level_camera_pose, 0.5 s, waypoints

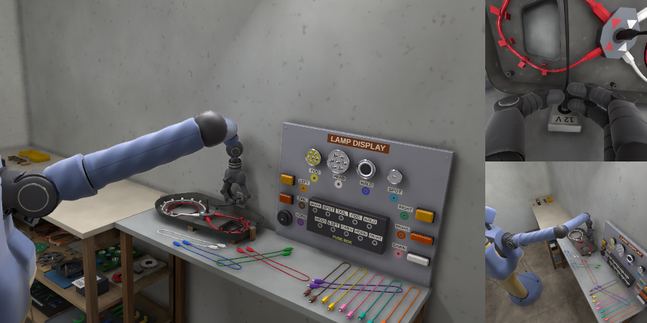R 2 735 1864, 6 99 9, -80 -1 61, 4, tips 0 -14 159, 15 11 161, -15 14 161. Base. Camera 832, 1 28 96, 100 -4 0
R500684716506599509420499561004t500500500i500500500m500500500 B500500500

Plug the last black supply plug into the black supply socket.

R503683719507599510420499561000t500520487i500484490m500483490
